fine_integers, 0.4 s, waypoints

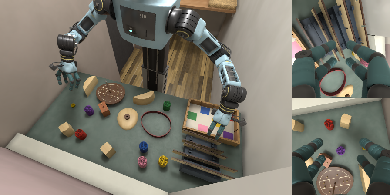R 491 -241 1174, 50 -1 -87, -1 -100 0, 63, tips 19 -40 131, 19 40 131, -19 40 131, -19 -40 131. L 358 543 1084, 47 5 -88, 87 -22 44, 17, tips 19 17 131, 19 -17 131, -19 -17 131, -19 17 131. Base. Camera 731 388 1769, -49 -29 -82, -47 88 -3
49103,-24095,117410,30328,-184,8109,6347,1856,-3977,13105,1857,3990,13128,-1857,3990,13128,-1857,-4006,13110,35825,54334,108387,21928,17739,5940,1702,1855,1665,13127,1857,-1657,13060,-1857,-1657,13060,-1857,1660,13060,0,0,0

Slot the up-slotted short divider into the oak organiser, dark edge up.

49136,-24114,117373,30327,-183,8108,6369,1856,-4023,13115,1857,3981,13142,-1857,3981,13142,-1857,-4010,13143,36950,54213,100387,18210,21070,5108,1813,1855,1747,13155,1857,-1809,13000,-1857,-1810,13000,-1857,1812,13000,65,83,5
